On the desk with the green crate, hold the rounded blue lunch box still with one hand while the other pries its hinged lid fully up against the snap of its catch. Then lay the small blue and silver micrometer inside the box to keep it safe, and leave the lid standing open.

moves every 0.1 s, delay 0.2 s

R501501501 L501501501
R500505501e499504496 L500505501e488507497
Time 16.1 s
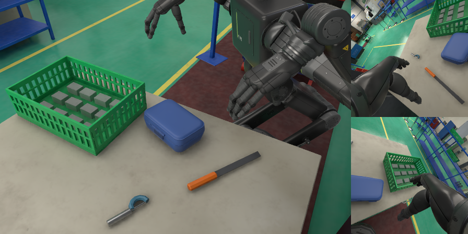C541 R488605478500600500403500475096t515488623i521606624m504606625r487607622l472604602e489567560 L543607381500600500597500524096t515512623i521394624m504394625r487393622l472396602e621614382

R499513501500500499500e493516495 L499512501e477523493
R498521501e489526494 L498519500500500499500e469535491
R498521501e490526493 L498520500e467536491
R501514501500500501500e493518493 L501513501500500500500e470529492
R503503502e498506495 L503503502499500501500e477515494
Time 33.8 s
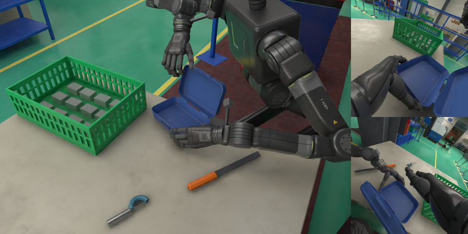C541 R503633466518597482455492411000t565595580i523580605m504585611r486578606l468569591e477603571 L509676434479557579597500526096t515525615i520384618m504383618r488388619l472391599e621660397

R489482543505515501500 L502483497t500505497i500496497m500496497r500496498l500497498
R489481542505515501500 L502474496t500511491i500490492m500491493r500489492l499490491
R489482542505515502500 L502469495t500508493i500491492m500491493r500486489l499490490
R489482543505515502500 L502465494
R490483540504514501500 L502467495i501497498r500493494l499496495
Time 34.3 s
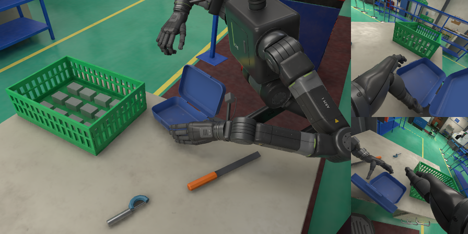C541 R497623487511598486433497426000t565595580i523580605m504585611r486578606l468569591e482593587 L510667433479557579597500526096t515533609i520376612m504375612r488380613l472384593e620656394

R494489526503509501500 L501480498l499496496
hold
Ll499496496
Ll499497496
L501500501
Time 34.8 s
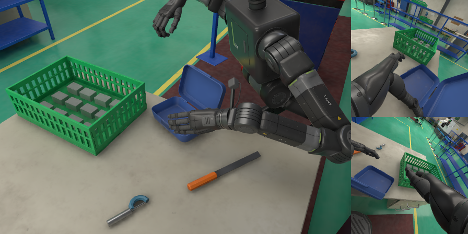C541 R494618500507599489422498438000t565595580i523580605m504585611r486578606l468569591e486590595 L510656431479558579597500526096t515535607i521371608m504371609r488370605l470378587e619654392

L501500501t500498502i499503503m500507503r500501501
Lt501492508i497510509m500534507r499519508l500506507
Lt501485512i495517513m501571490r500567502l504542522
Lt498480513i495519512m502574466r502581476l508576506
Lt501484509i497515508m502549459r503564453l509575471
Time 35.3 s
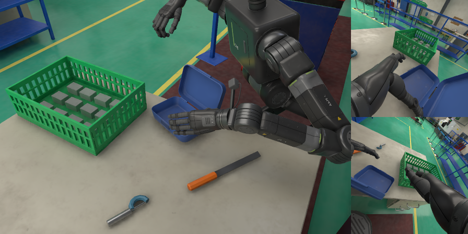C541 R494618500507599489422499437000t565595580i523580605m504585611r486578606l468569591e486590595 L510656431479557579597500525096t515531612i519377614m504392615r487382611l470379588e619654392

Lt501491504l505543457
Lt501497501m501504491l502511471
Lt499499500m500501498
Lr500500498l501500498
Ll501500498
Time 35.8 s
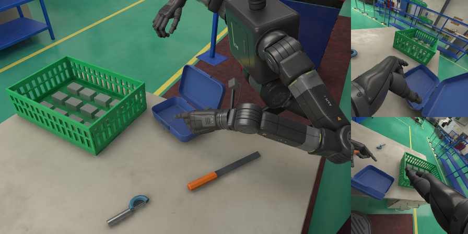C541 R494618500507599489422499437000t565595580i523580605m504585611r486578606l468569591e486590595 L510656431479557579597500525072t516512623i516396624m506457575r490460568l478461564e619654392

hold
Ll500500498
Ll500500498
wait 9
L495503494498503501500t500496501i499501500
L489506486494506502500t500488501i499507501
L482509477490508502500t500485501i499511501e479480480
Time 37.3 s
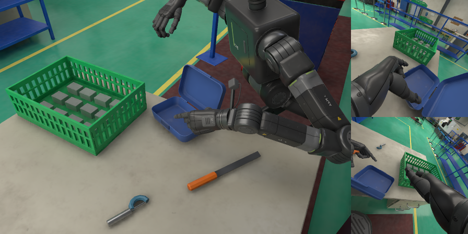C541 R494618500507599489422499437000t565595580i523580605m504585611r486578606l468569591e486590595 L510657430480558579597501524070t515511623i515396624m506457574r490460566l479461560e618654391

L478512472487510503500t500486496i500510500
L476512469486512503500t500487489
L476512469486512504500t501487484i501507491
L477510469486511504500t501490486i501510484
L478509469485511504500t501492492i501510483
